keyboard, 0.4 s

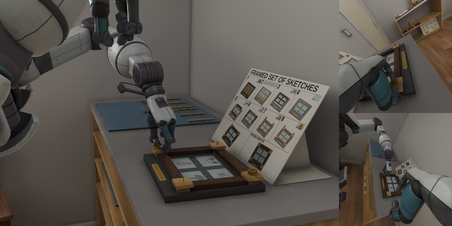R -96 44 681, 0 100 0, 38 0 93, 16, tips 24 32 133, 26 84 135, 8 55 93. L -23 386 1092, 2 100 -1, -53 2 85, 8, tips 25 -38 132, 26 -77 135, 9 -56 78. Base. Camera 427, 0 24 97, 100 0 0

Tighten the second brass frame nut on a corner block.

L> s2 e27 x8
